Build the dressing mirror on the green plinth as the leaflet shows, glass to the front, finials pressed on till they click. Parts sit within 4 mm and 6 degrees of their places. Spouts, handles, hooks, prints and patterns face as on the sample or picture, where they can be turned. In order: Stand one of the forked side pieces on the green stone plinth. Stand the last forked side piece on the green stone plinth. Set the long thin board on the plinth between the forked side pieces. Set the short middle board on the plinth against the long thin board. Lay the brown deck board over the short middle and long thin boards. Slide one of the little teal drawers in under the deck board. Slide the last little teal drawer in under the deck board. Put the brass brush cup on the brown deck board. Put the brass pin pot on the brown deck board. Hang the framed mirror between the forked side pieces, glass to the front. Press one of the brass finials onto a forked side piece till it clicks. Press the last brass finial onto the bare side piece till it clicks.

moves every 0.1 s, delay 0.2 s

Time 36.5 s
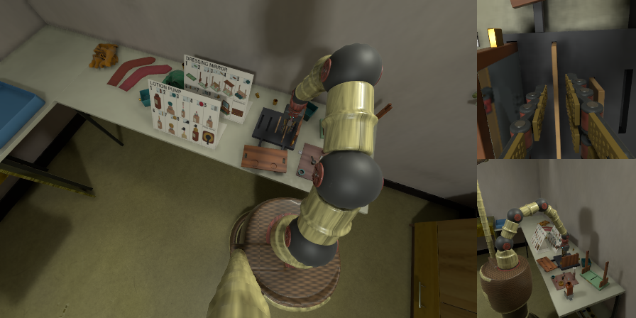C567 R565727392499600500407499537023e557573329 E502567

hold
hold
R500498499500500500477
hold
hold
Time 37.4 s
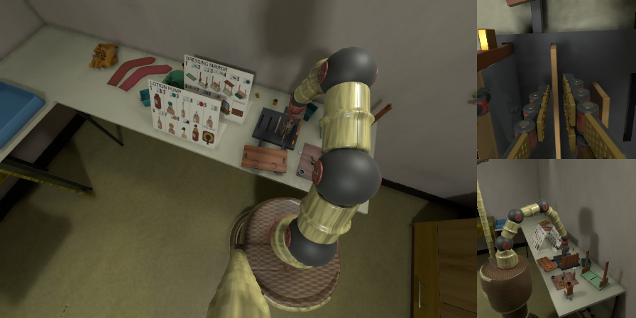C567 R565731392499600500407499537013e557576331 E502567

R501498499
hold
hold
R500497499
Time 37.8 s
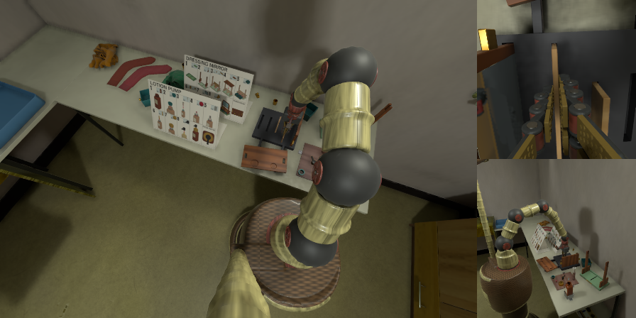C567 R565731391499600500407499537005e557576331 E502567

R500492499
R500486499
R500479499
R501476499
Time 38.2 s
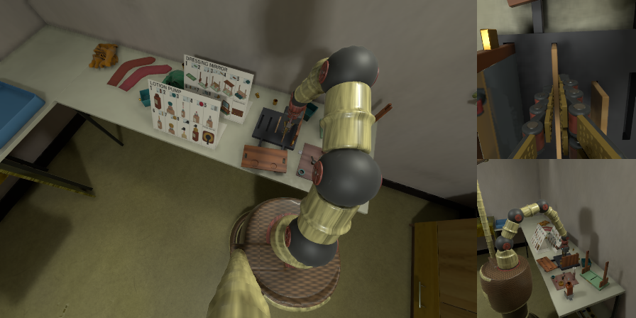C567 R565730391499600500407499537005e557576330 E502567

R501483499
hold
R500499499
hold
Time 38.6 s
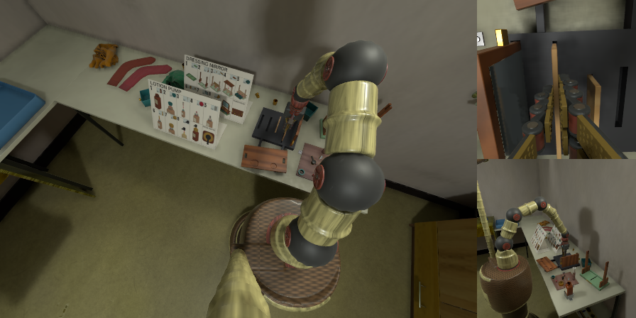C567 R565722392499600500407499537005e556570328 E502567

R500496499
R500486498
R500473499
R501458499
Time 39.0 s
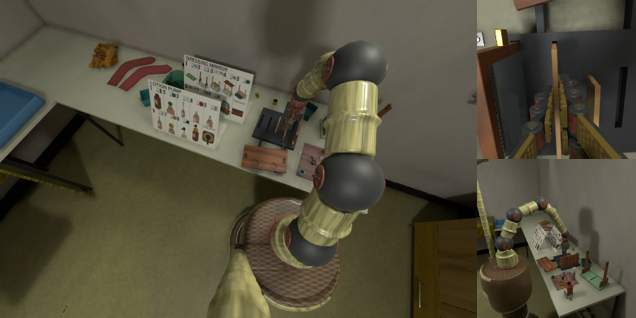C567 R565722391499600499407499537005e556570327 E502567

R501448499
R503444500500501500500
R506444501500503500500
R513446503499506500500
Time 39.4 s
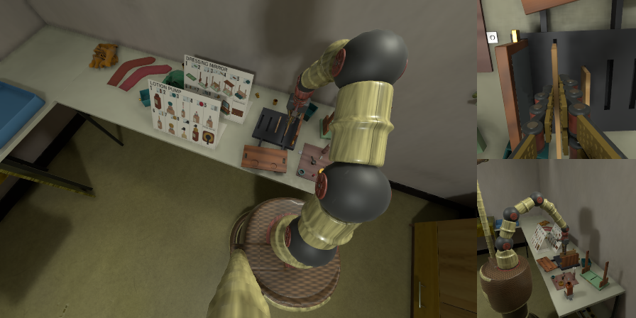C567 R565704392499600500407499537005e555561320 E502567

R519448505499509500500
R527452507499512501500
R533457508500515500500
R537464509500517500500
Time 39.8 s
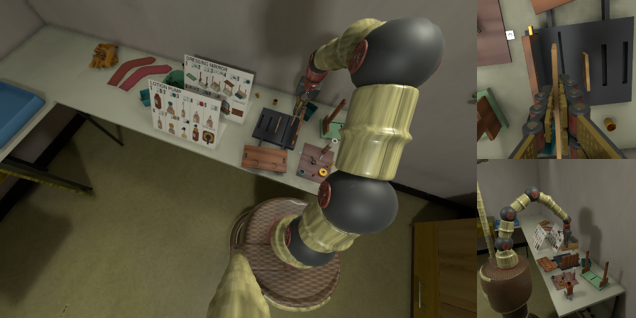C567 R571682393499600500411499546005e556551311 E502567

R539470510500519500500
R540476510500519500500
R540479510500519499500
R539480510500519499500
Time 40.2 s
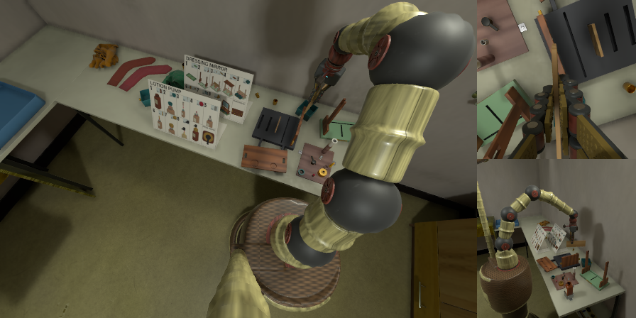C567 R587668398498600500426498567005e561548308 E502567

R538481510501519499500
R539481509501519499500
R538481509500518500500
R538481510500518500500
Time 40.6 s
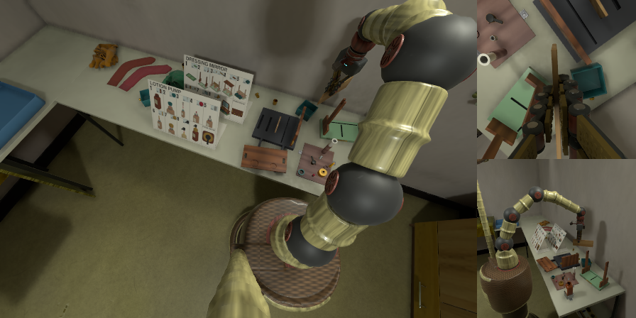C567 R603661402498600501447498585005e568550310 E502567

R538482510500519499500
R538482510501519499500
R538483509501519499500
R538489509500519499500
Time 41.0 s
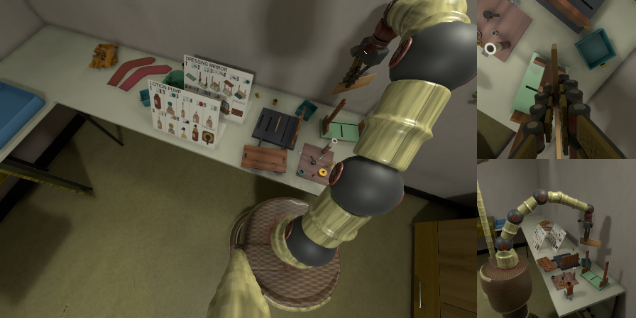C567 R620653406498600501473499596005e576554314 E502567

R537496509500518499500
R536511509500518499500
R533524508501517499500
R523539505501512499500
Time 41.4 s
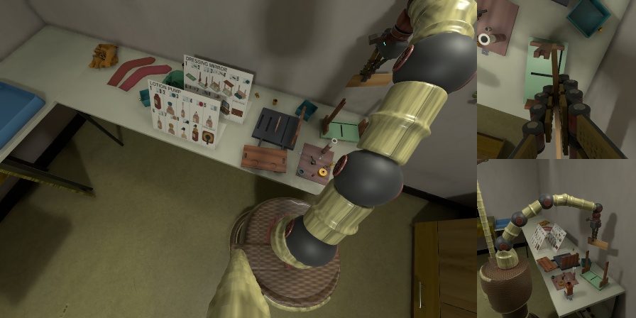C567 R635650410499600501497499600005e584562319 E502567

R512547503501506499500
R503552500
R499552499501501499500
R498554498
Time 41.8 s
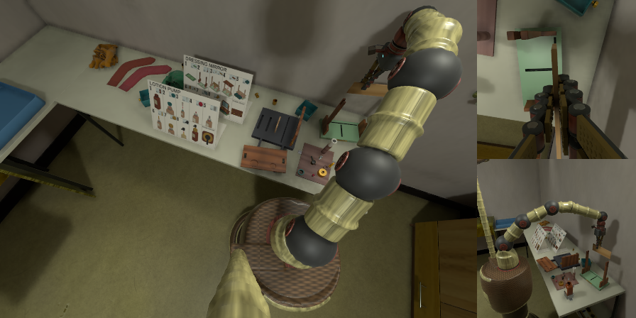C567 R645665413499600501515499599005e591572324 E502567

R498554498
R498554498
R498553498
R498552498
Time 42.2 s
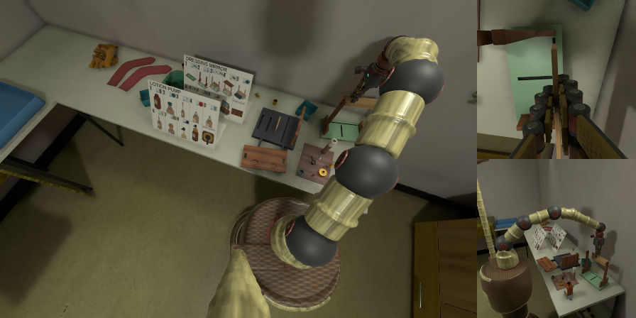C567 R646691413499600502516499599005e594581328 E502567

R498550498
R498541498
R498530499
R499513499
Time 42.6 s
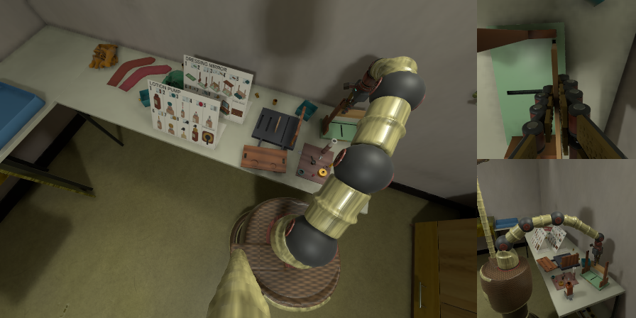C567 R645714413499600501516499599005e596593332 E502567

hold
R499497498
hold
hold
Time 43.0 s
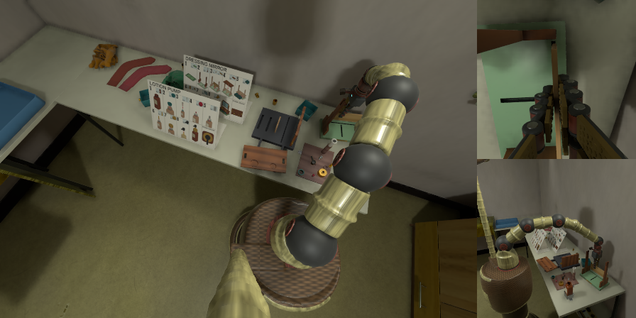C567 R645720413500600502516498599005e597597333 E502567

hold
R498498499
R497497499
hold
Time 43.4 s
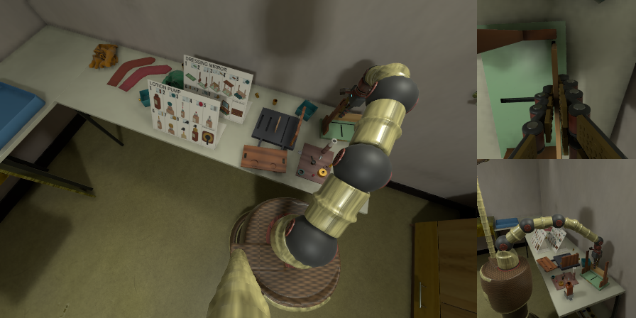C567 R645720413500600502516498599005e597598333 E502567

hold
hold
R499506498
R499514498
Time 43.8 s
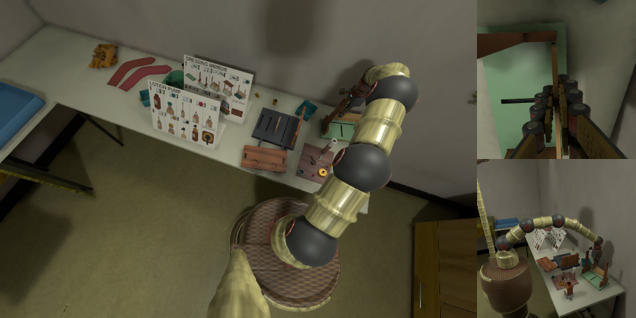C567 R645720413500600502516498599005e597597334 E502567

R499515498
R499508499
R499504499
R498504498
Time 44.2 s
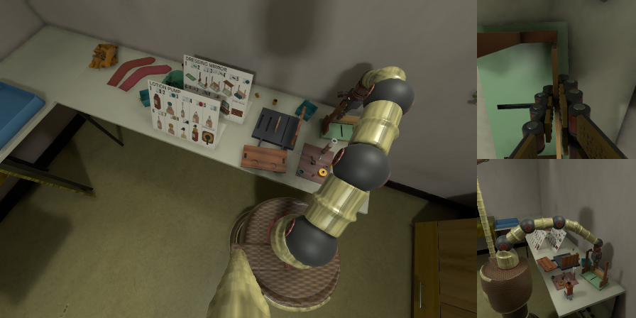C567 R645725413499600502516498599005e597601334 E502567

R499504498
R499504499
R499505499
R499503499
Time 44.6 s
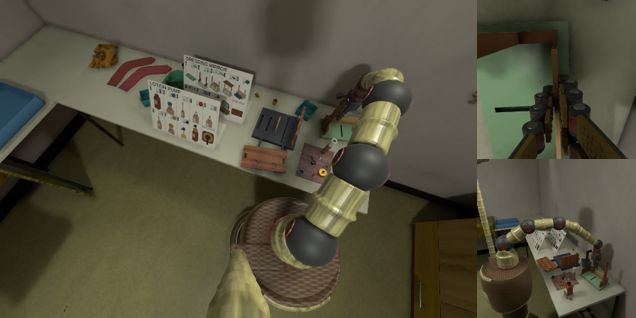C567 R645728413499600502516498599005e598602335 E502567

R499500499
hold
hold
R499498499500500500511
hold
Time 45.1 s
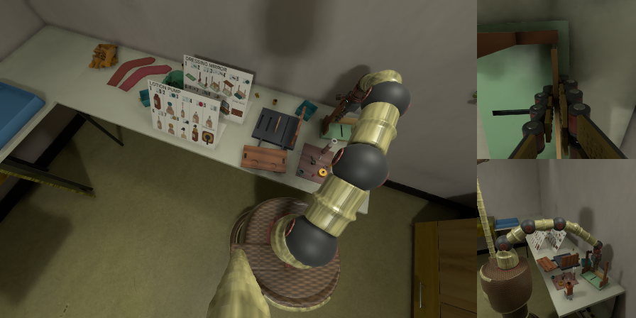C567 R645730413499600502516498599005e598604335 E502567

hold
hold
hold
hold
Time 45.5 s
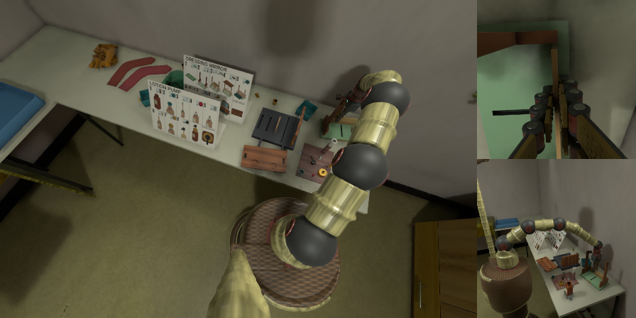C567 R645730413499600502516498599006e598604335 E502567

hold
hold
R499491499
R499479499
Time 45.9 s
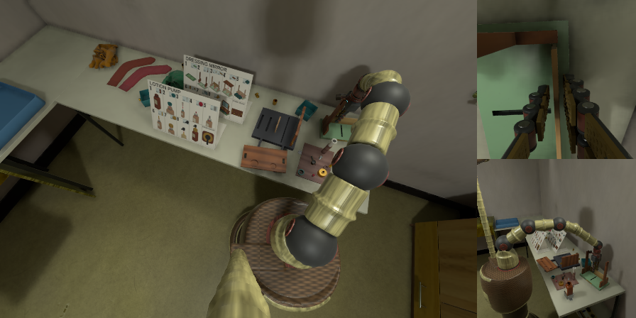C567 R645730413499600502516498599017e598604335 E502567

R499463499
R499452498
R499445498
R499442499
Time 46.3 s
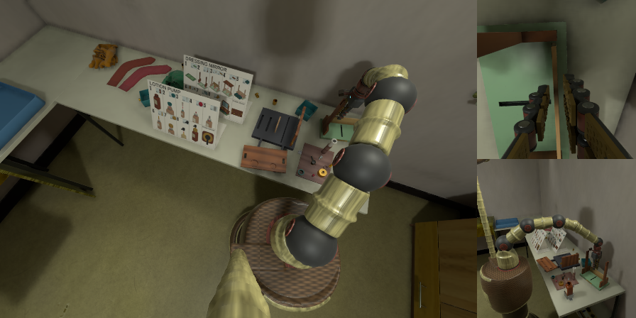C567 R645720413499600502516498599017e597599334 E502567

R499442499
R499442500
R499443499
R499442499
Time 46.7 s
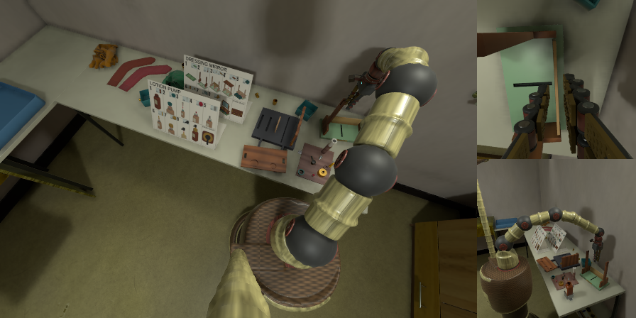C567 R645699413500600502516498599017e595585329 E502567

R496442499500498500500
R490444498499496500500
R479454497499492500507
R466469496500486500500
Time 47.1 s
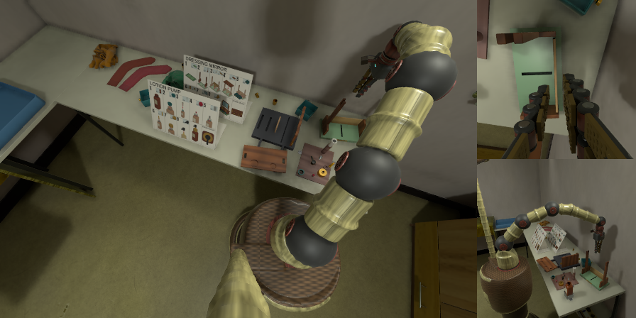C567 R644673413500600503514498599017e591575325 E502567

R457489495500482501500
R454506495499481500500
R454520495499481500500
R455526496500481500500
